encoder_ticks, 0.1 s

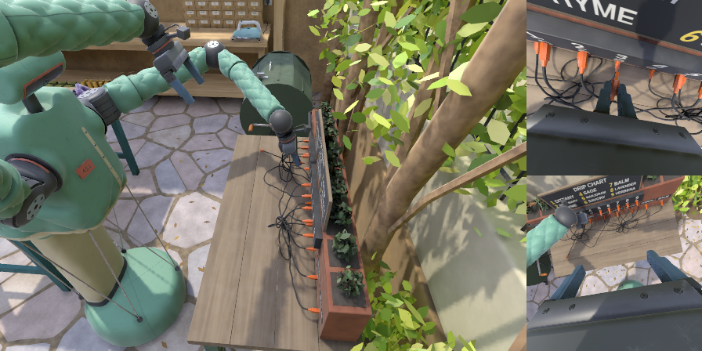R joints 154 26 -109 118 -64 74 84, 555 34 1381, 50 0 -87, 1 -100 0, 110. L joints 104 45 -110 101 78 -66 60, 876 224 971, 37 0 -93, 0 -100 0, 13. Torso joints 633. Base. Camera 816 -718 1761, -7 73 -68, 100 8 -1
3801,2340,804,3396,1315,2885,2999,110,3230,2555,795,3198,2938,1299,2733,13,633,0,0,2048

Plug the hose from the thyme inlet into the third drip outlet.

3802,2339,805,3396,1316,2885,2999,110,3227,2554,797,3192,2936,1303,2731,0,633,0,0,2048
